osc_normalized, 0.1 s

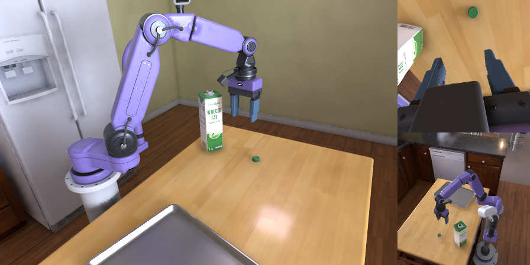R 341 362 182, 0 -1 -100, 98 -19 0, 62. Camera 649 -342 521, -51 73 -46, 83 55 -6

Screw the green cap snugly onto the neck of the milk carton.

[0.040, 0.031, -0.129, -0.001, -0.004, 0.182, -0.23]
